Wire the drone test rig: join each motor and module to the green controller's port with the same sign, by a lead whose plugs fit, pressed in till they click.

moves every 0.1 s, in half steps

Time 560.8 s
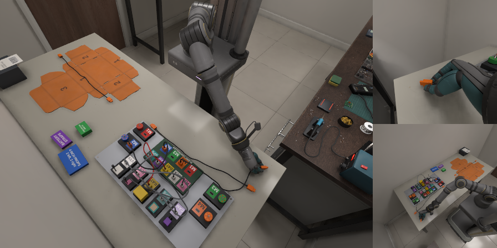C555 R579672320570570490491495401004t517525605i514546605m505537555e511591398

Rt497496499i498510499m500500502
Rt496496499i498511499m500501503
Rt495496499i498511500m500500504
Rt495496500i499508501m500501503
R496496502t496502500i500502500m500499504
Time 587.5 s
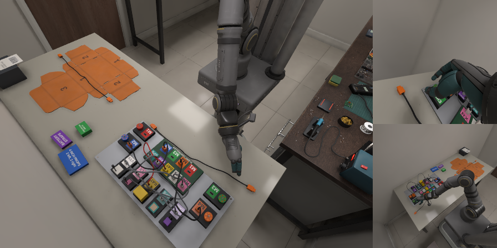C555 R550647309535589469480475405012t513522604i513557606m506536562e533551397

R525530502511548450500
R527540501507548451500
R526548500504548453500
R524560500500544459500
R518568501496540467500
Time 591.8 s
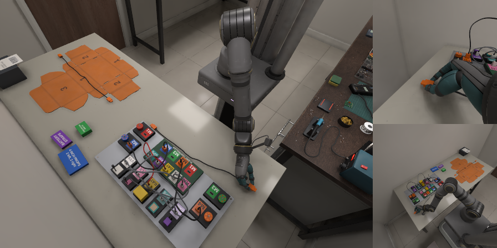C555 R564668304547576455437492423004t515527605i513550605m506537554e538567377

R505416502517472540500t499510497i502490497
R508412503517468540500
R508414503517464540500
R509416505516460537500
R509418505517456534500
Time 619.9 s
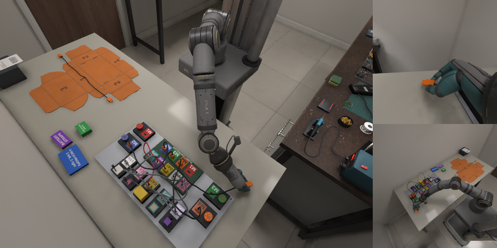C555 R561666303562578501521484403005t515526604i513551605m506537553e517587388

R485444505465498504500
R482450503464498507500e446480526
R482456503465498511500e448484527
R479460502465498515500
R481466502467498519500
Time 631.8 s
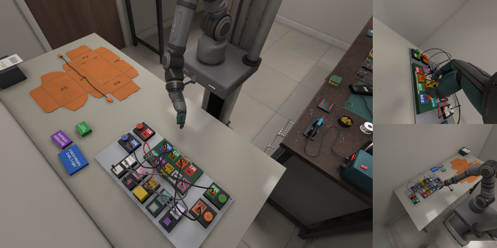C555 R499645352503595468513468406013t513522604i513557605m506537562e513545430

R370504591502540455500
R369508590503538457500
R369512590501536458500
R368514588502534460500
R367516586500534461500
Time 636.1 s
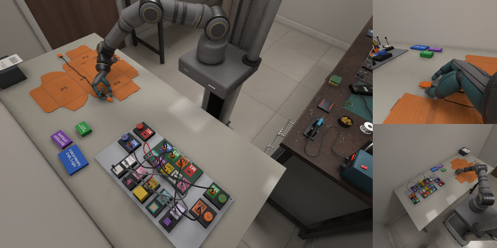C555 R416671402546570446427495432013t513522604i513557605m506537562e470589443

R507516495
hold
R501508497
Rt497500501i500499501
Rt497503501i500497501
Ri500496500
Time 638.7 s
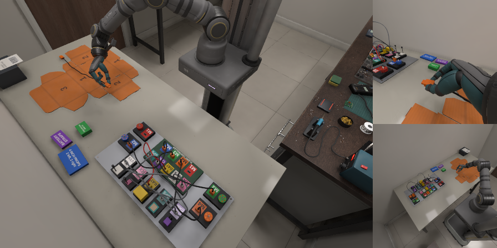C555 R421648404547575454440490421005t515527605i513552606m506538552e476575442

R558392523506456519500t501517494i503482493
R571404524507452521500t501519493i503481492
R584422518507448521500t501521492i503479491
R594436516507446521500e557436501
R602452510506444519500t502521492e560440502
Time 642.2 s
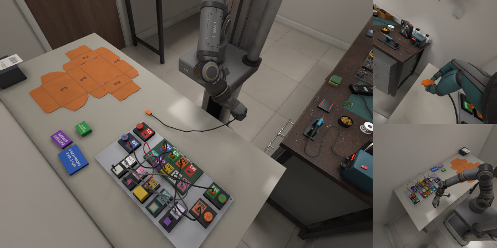C555 R552639355526595515571491431005t513527605i513551606m506538552e523545422

Ri502490497
hold
hold
Rt502511497
hold
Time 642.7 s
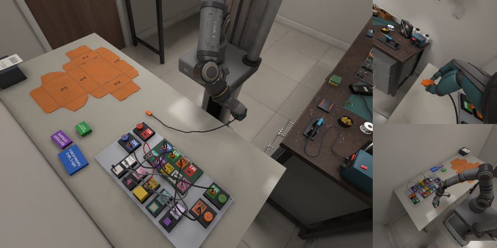C555 R552639355526595515571491430005t514527605i514551606m506538552e523545422

R496498502
hold
hold
hold
hold
R492502497496502500500
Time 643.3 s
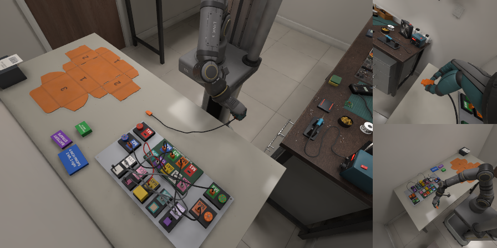C555 R552639355526595515571491430005t515527605i514551606m506538552e523545423

R485506491490504502500
R475512482480506504500
R465516474473506507500
R458518468465508511500t502511497i500490497
R454518465462508514500
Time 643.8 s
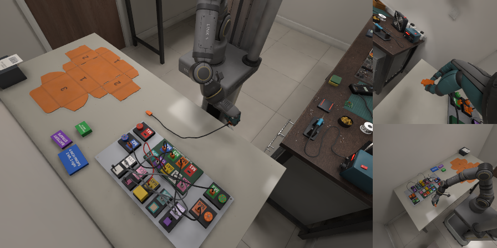C555 R546642350522597498569482430005t515527605i513551606m506538552e521545422

R457516466463506516500e474506500
R459514465464506518500
R462512467467504519500
R462512467468504522500
R462512468471504523500
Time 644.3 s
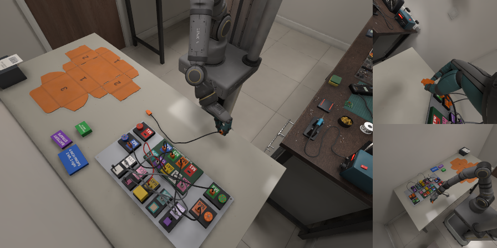C555 R537645342508596473569475432005t517527605i513552606m506538552e516547422

R462514468472504525500
R463514466474502526500
R463514466475502528500
R463514464476500530500
R462514462477500532500
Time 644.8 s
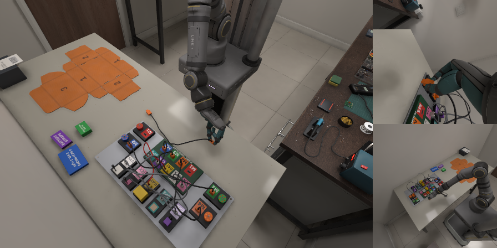C555 R529648334490589456573477436005t517527605i513552606m506538552e514549419

R461516460480500535500
R460518458481500537500
R456522454480500539500
R452528449481500541500
R445536443485502535500t499512496i502488496
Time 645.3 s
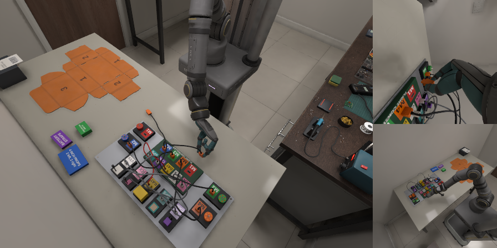C555 R520652324467576444578488438005t517527605i513552606m506538552e515553412

R444544441488504527500t500514495i503486495
R453542451t500516494i503484494
R465536465495502509500t500518494i503482493
R479524481t500520492i503480491
R490514491t500513496i502486495
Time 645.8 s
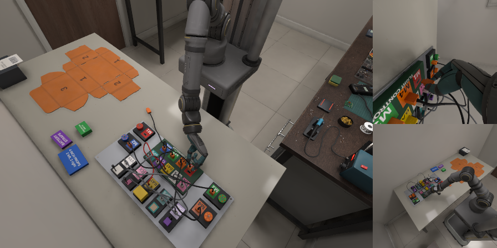C555 R511660315459570442578493438004t517528605i513551605m506538552e514562403

Rt499509497i501490497
hold
Rt499510497
hold
R498498501
hold
R498502501
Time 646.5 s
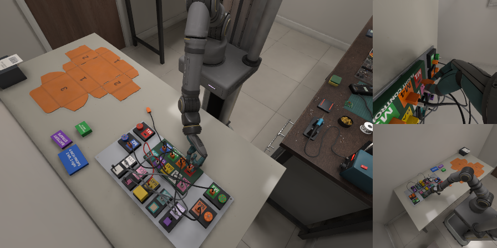C555 R511660315459570442578493438005t516527605i513552606m506538552e514563402

R498508501
R498508501503496503500
R500502500511490510500
R500496500513488514500
R500494500509490511500
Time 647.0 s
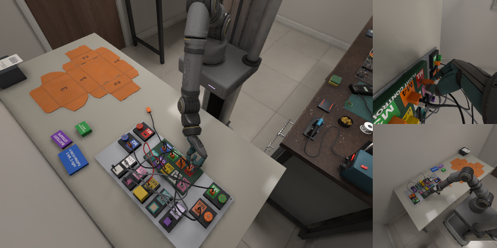C555 R511661315458571443580500441005t516527605i513552606m506538552e514563402

R498498501
R498502501
R498506501
R500506500
R498508501499502498500
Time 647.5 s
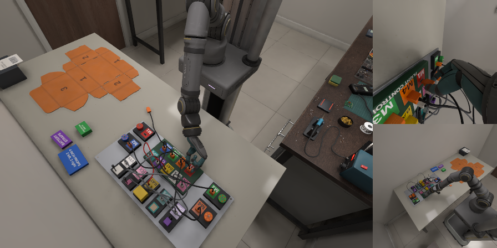C555 R511662315458571443582503442005t516527605i513552606m506538552e513563402

R498508501497504497500
R496506502
hold
R496502502499502498500t500512496i502487495
Rt500514496i502485495
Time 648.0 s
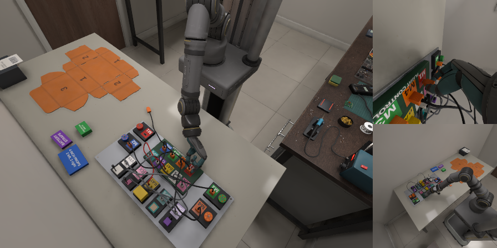C555 R511663315458571443581500441005t516527605i513552606m506538552e514564401

Rt501516495i503484494
Rt501518494i503482493
Rt501520493i504480492
Rt501520492i504479491
R498502501t501523490i503476489
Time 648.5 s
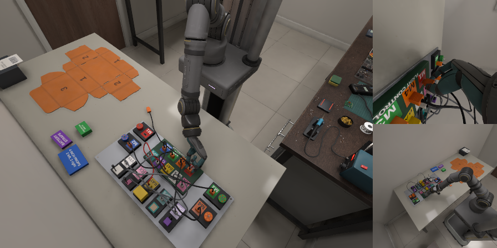C555 R511663315458571443580500441004t516528605i517552606m506538552e514564401

R497508503495502498500t502526488i502472486
R497510503489504496500
R496512506486504493500t503527488i505472486
R493514505487504490500
R493512505490502491500
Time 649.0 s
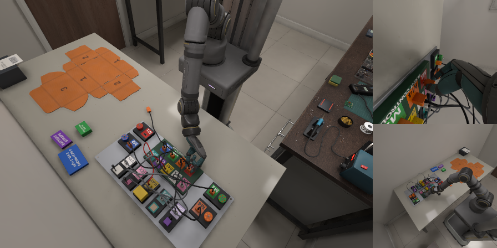C555 R511664316459568439579493439004t515529605i513551606m506538552e513565400

R493512503494502492500
R496510502499500498500
R497510499506500504500
R501510497511500510500
R502510495514500513500
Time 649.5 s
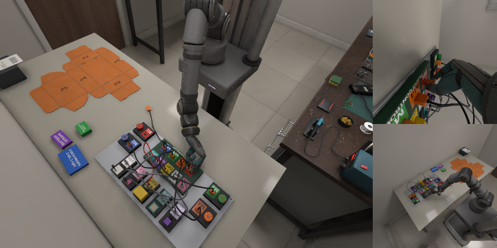C555 R511664316459568439579492439003t515529605i513552606m506538552e513566400

R500508496512500512500
R499508498
R496506500499500498500
R494506502494500492500
R493506505490500487500
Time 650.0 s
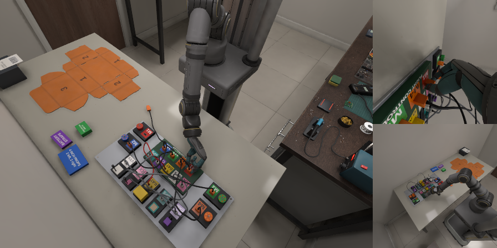C555 R511665315457568441579497439003t515529605i513552606m506538552e514566400

R492508506490500487500
hold
R494508502502500499500
R497506499506502504500
R499506498508502508500
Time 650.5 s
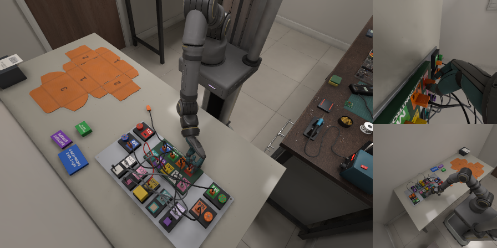C555 R511665316460568438579492439003t514530604i513552606m506538552e512566400

R497506499507500506500
hold
hold
hold
R498502501
R498500501t503519492i504478491
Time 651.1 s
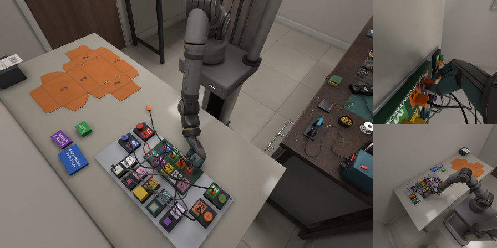C555 R511665316458568440579495439003t515529604i513552606m506538552e514566400

Rt501507498i501492498
R498500501t500499500i500501500
Ri500501500
Rt500498500i500501500
Rt500498500i500501500
Rt500494500i500504499m500500501
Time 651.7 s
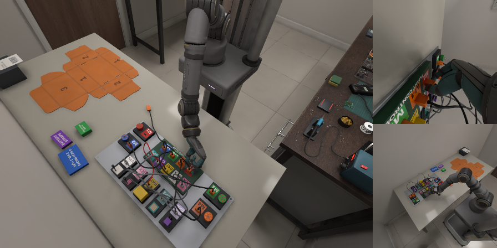C555 R511665316458569441579495439007t515527605i513555606m506538552e514566400

Rt499495500m500497503
Ri500501500m500499507
Rt499499500i500499500m500499507
Rt499500500
R502494504
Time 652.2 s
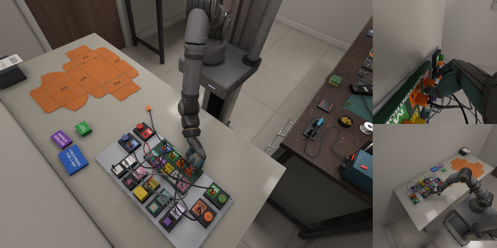C555 R511665316458569441579495439012t514522605i513557606m506536560e514566400

R503488507t499500500m499500502
R509480516
R515474524501502502500m500500502
R528458545m500501501
R537442565503504503500
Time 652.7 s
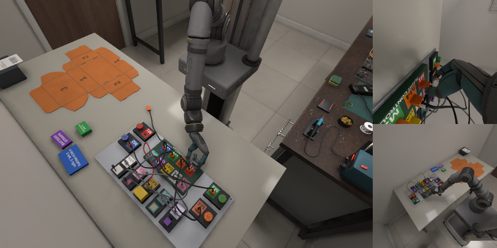C555 R513661319457568441579496438012t513522605i513557605m505536562e516561403

R535434581514508512500
R528436586527512521500
R513450581540514526500
R501460574547514523500
R488472564552510519500
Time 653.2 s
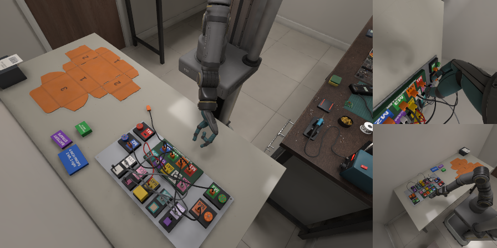C555 R518649336444571458573518434012t513522605i513557605m505537562e528546418

R480478559554508514500
R470484557557506510500
R462488558558504508500
R451494558560500502500
R446498561561496495500
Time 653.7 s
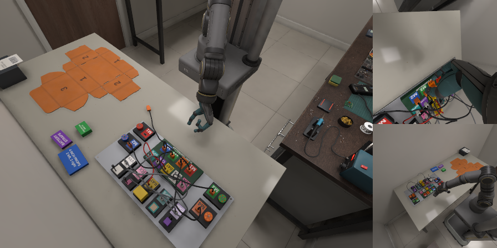C555 R512646350437577490568548445012t513522605i513557605m505537562e528543424

R436502563564492486500
R429506563562488477500
R423512564559486470500e446530460
R419516564556482463500e438540457
R414520563551482456500
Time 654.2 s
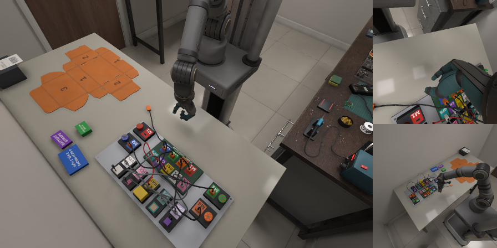C555 R498648364450584520580554475012t513522605i513557605m505537562e518548418

R411524562549480453500
R408530559544480450500
R409534557541480449500
R411540552538482451500
R416542543535482454500
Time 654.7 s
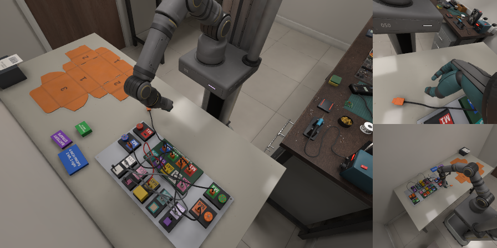C555 R480654376477587543597525502012t513522605i513557605m505537562e500565409

R427546532530484459500
R440546522524486464500
R457544512518488471500
R471538504512490477500
R486530497507492486500
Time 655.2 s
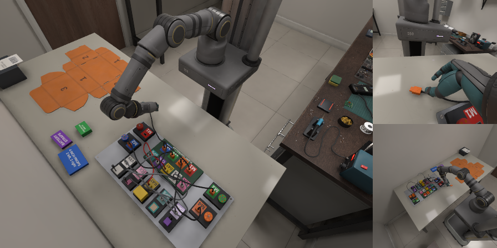C555 R469663381494583556599498514012t513522605i513557605m505537562e489590403

R494522496505494491500
R498512496
R500506496
R499502498
hold
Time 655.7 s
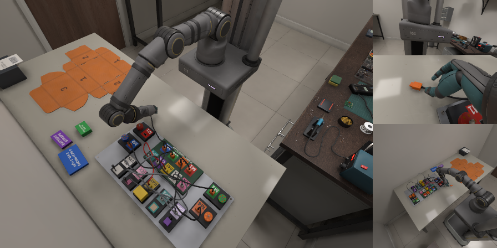C555 R468666380496582558598494516012t513522605i513557605m505537562e489598402

hold
hold
R499502507502500499500
R496506515504500500500
R492512523510502502500
R489518529514502503500
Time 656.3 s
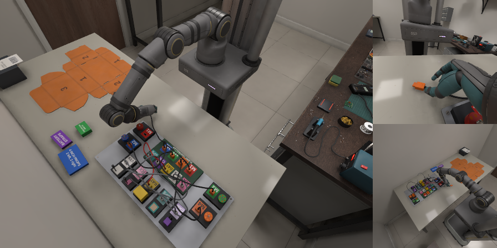C555 R468668383495580560599494516012t513522605i513557605m505537562e489598402

R490526528514502503500
R491530526512502503500
R494526516
R498518510
hold
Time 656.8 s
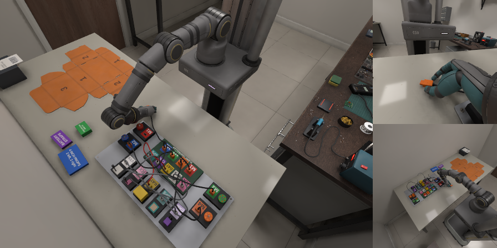C555 R466672387495575565599495514011t515523604i513557605m505537562e488603402

Rt498502500i500497500
R499508503t497504500i500495500
hold
Rt497504500i500493500
Rt497504500i500493500
Rt497505500i501492499
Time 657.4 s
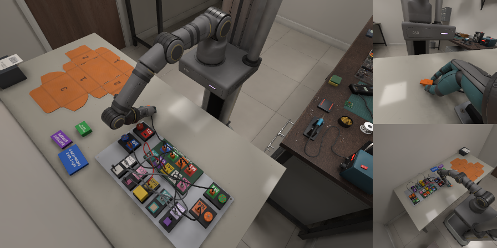C555 R466672387495575566599494514007t515526605i513554607m505537562e488604402

Rt498504499i501492498
Rt498511496i502485495m500500498
Rt499518493i503479491m500500497
Rt499520492i503477490
Rt500520492m500500497
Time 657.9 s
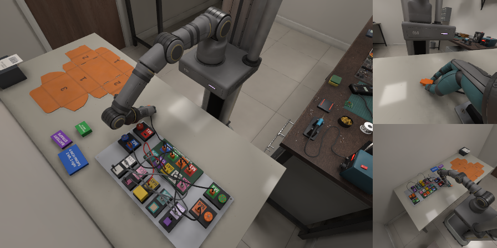C555 R466672387495575566599494514004t516528604i514551606m505537560e488604402

Rt499520492i503478491
Ri501477490m500500497
hold
hold
Rm500500498
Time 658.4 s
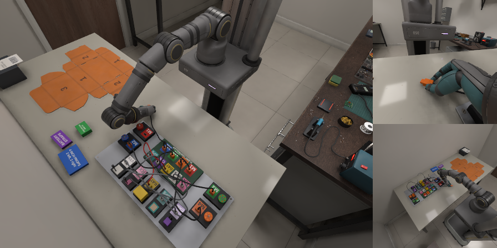C555 R466672387495575566599494514003t515528604i513552606m505537556e488604402

hold
R499506498
R500502500497500503500i504478491m500500498
R500494500494502511500
R503482501491504519500
R506468499486506528500
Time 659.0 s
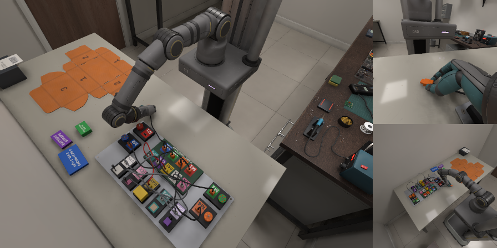C555 R466671387492576564599499513004t515528604i513552606m505537553e488598402

R511456500479508537500t500514495i503483494m500501499
R512452497473510544500t499512496i502485495
R513452494468510551500t500514495i503483494
R513454490465510554500t500517494i503481493
R513456486462510558500t500515495i503484494
